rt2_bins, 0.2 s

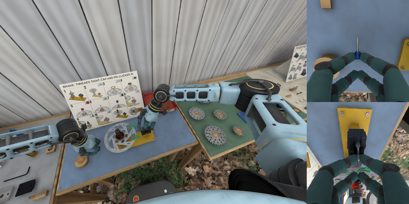R 406 -19 893, -15 46 -87, -98 -18 7, 0, tips 18 -6 130, 19 9 131, -19 7 131, -19 -7 131. L 372 250 814, 0 0 -100, 11 -99 0, 5, tips 19 10 131, 19 -11 131, -19 -5 130, -19 5 130. Base. Camera 130 -16 1403, 64 -14 -76, -21 -98 0

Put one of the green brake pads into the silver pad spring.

0 128 128 128 128 128 128 218 128 120 129 128 135 128 128 134 128 128 121 128 128 128 128 128 128 128 255 128 128 128 128 128 128 128 128 128 128 128 128 128 128 128
